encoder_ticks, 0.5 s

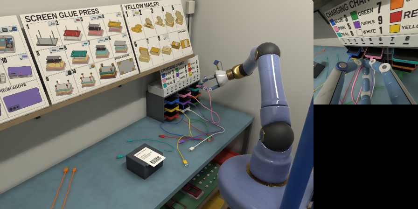R joints 53 41 -2 85 74 72 18, 573 -312 205, 79 46 -41, 4 -71 -70, 0, tips 0 -11 146, 3 1 145, -9 6 146. Torso joints 460. Base. Camera -132 875 759, 59 -67 -45, -75 -66 0
2646,2514,2030,3016,2888,2865,2258,0,0,-11,146,3,1,145,-9,6,146,460,0,0,2048

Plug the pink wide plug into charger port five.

2685,2696,2147,2953,3090,2922,2202,0,0,0,140,-2,-1,142,4,-7,136,460,0,0,2048
